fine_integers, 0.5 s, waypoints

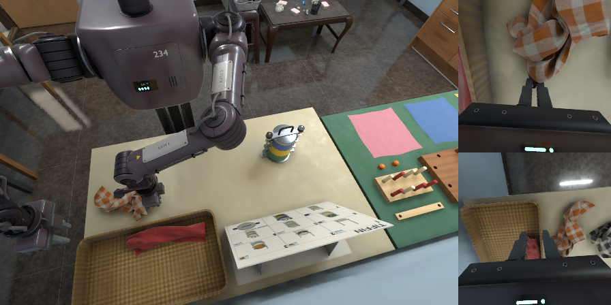R 452 -334 211, 0 0 -100, -100 0 0, 28. L 346 -118 33, 0 0 -100, -100 0 0, 8. Base. Camera 668 77 844, -49 13 -86, 24 97 1
45151,-33416,21134,-22213,22194,23,2830,34559,-11830,3305,22208,-22210,11,816,0,0,0

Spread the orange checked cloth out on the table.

45125,-33409,21152,-22210,22190,18,2830,35000,-10815,11593,21922,-21916,673,678,-15,11,-1
